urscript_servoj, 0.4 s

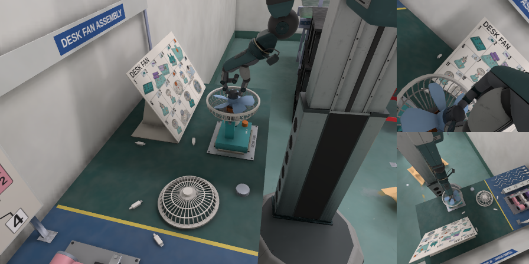R joints 98 59 134 -51 0, 22 -376 203, 0 -1 -100, -14 -99 1, 15, tips 17 26 125, 14 68 126, 6 43 70. Torso joints 939. Base. Camera 728 -350 608, -76 -16 -63, -17 98 -4
servoj([1.7127, 1.0351, 2.3474, -0.8938, -0.0015])
rq_move(216)
set_thumb([0.017, 0.026, 0.125])
set_index([0.014, 0.068, 0.126])
set_middle([0.006, 0.043, 0.070])
set_torso([0.939])
set_base([0.000, 0.000, 0.0000])

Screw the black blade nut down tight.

rq_move(239)
set_thumb([-0.003, 0.033, 0.124])
set_index([0.033, 0.062, 0.126])
set_base([0.000, 0.000, -0.0001])
